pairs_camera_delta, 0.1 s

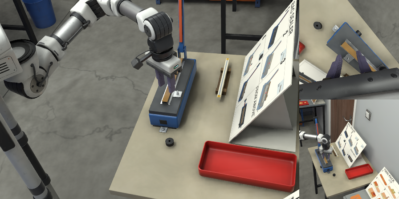R 54 -45 1213, 14 71 69, -66 -46 60, 37. Base. Camera 941, -14 -71 -69

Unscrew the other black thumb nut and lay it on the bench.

position x=+3 y=-38 z=+38 rotation rx=+2.7 ry=+14.6 rz=+14.8 | base forward=+0 left=+0 turn_left=+0.0
